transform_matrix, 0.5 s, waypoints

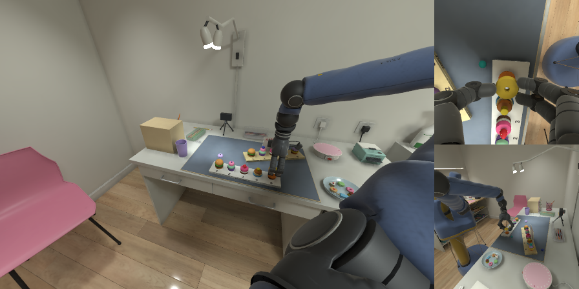R 385 -597 72, 1 0 -100, -57 82 0, 33, tips 0 -29 158, 15 26 160, -15 27 160. Base. Head -37 31. Camera 123 -62 534, 68 -52 -52, -60 -80 0
matrix: -0.819 -0.574 0.005 0.385 -0.574 0.819 0.001 -0.597 -0.005 -0.002 -1.000 0.072; gripper: 0.033; thumb: 0.000 -0.029 0.158; index: 0.015 0.026 0.160; middle: -0.015 0.027 0.160
base: 0.000 0.000 0.000
head: -0.650 0.540

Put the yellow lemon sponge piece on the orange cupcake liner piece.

matrix: -0.819 -0.574 0.006 0.385 -0.574 0.819 0.001 -0.597 -0.005 -0.002 -1.000 0.046; gripper: 0.018; thumb: 0.000 -0.026 0.157; index: 0.015 0.023 0.158; middle: -0.015 0.025 0.160
head: -0.647 0.542
